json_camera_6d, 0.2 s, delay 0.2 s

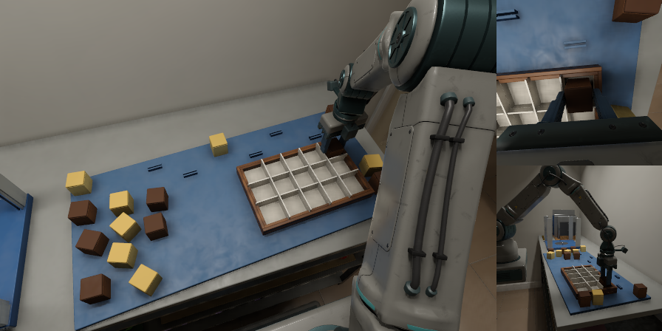R 240 -56 808, -1 57 82, 94 -28 21, 47. Base. Camera 696, 1 -57 -82
{"arm": {"position": [0.240, -0.056, 0.808], "rotation": [-0.348, -0.772, 0.533, 0.938, -0.278, 0.208], "gripper": 0.047}, "base": [0.000, 0.000, 0.000]}

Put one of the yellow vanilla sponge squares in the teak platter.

{"arm": {"position": [0.240, -0.069, 0.790], "rotation": [-0.348, -0.772, 0.532, 0.937, -0.279, 0.208], "gripper": 0.047}, "base": [0.000, 0.000, 0.000]}
